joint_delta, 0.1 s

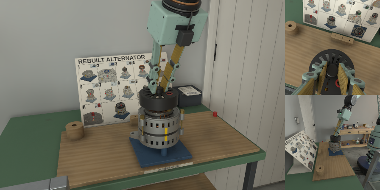R joints -19 34 103 -11 20 18, 881 273 248, 40 7 -91, 18 -98 0, 29. Torso joints 148. Camera 245 492 470, 90 -23 -36, -26 -97 -2

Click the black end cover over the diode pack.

R500508508490483511471
